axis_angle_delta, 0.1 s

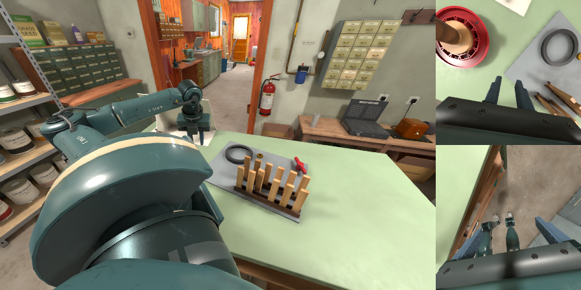R 379 -171 1078, 0 0 -100, 0 -100 0, 110. L 232 575 1039, 9 18 -98, 88 -48 0, 30. Base. Head 63 35. Camera 69 78 1388, 37 72 -58, 89 -46 0

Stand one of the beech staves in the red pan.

right position: 0.0 0.0 0.0; rotation: 0.94 -0.33 -0.08 0.1
left position: 3.6 -5.1 -0.4; rotation: -0.19 0.04 0.98 21.4
base: 0.0 0.0 0.0
